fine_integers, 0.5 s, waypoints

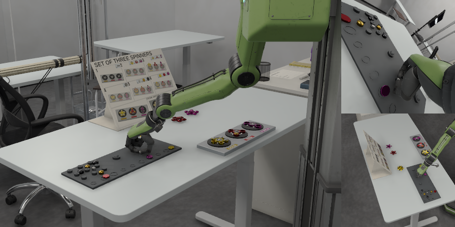R 420 -418 10, -6 -21 -98, 96 -28 0, 2, tips 17 34 106, 19 57 108, 7 44 71, -10 40 63. Camera 283 1114 668, 2 -95 -32, -100 -2 0
41997,-41801,971,23962,18023,-2660,167,1742,3390,10609,1877,5714,10796,662,4399,7070,-984,4027,6281

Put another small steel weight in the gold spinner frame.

39407,-42467,4411,25446,16652,-2829,0,1775,4179,10244,1975,4882,10401,665,4406,6565,-983,4131,5890
